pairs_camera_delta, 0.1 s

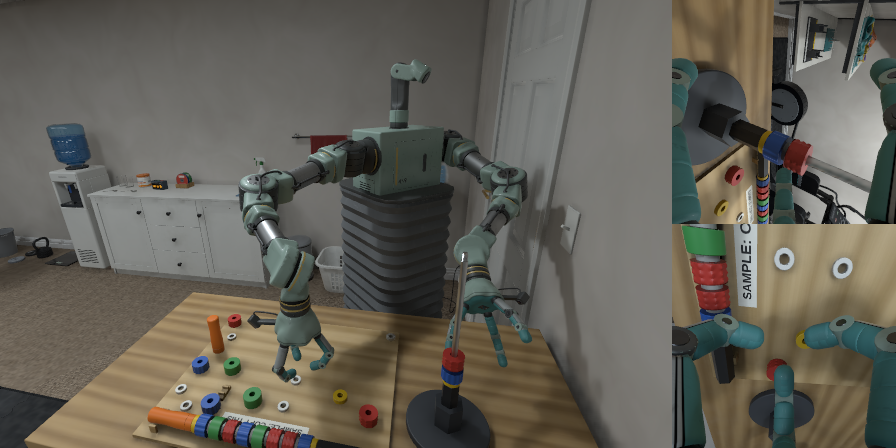R -74 307 720, 4 93 36, 60 -31 74, 37, tips 0 -26 133, 23 13 133, -23 13 133. L 315 252 684, -8 77 -63, 42 -55 -72, 142, tips 0 82 147, 71 -41 147, -71 -41 147. Base. Camera 671, -4 -93 -35

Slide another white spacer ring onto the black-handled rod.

R: position x=-36 y=+55 z=+27 rotation rx=+0.0 ry=+4.2 rz=+1.6 grip=-1 thumb thumb_x=+0 thumb_y=+0 thumb_z=+0 index index_x=+0 index_y=+0 index_z=+0 middle middle_x=+0 middle_y=+1 middle_z=+0 | L: position x=+0 y=+0 z=+0 middle middle_x=+0 middle_y=+0 middle_z=+0 | base forward=+0 left=+0 turn_left=+0.0
